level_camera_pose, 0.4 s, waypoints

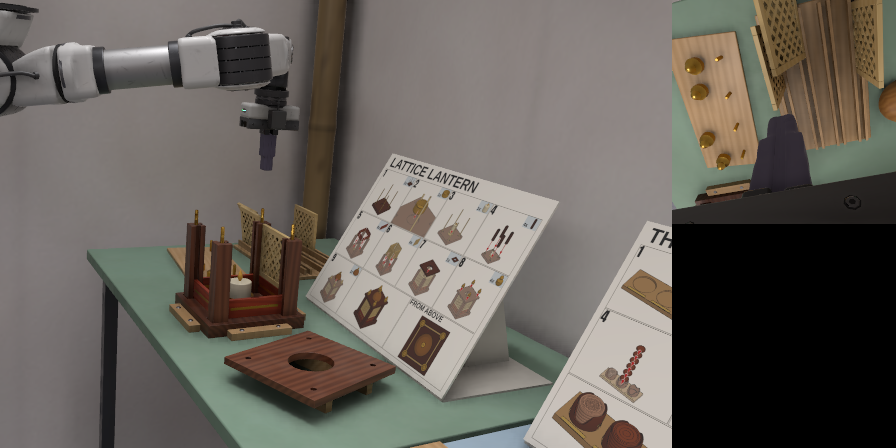R -123 220 1500, 0 100 0, 87 0 49, 0. Base. Camera 420, 2 22 98, 100 -9 0
R469555625500600500587500549000 B500500500

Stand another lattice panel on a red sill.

R451560637537591521579458545022
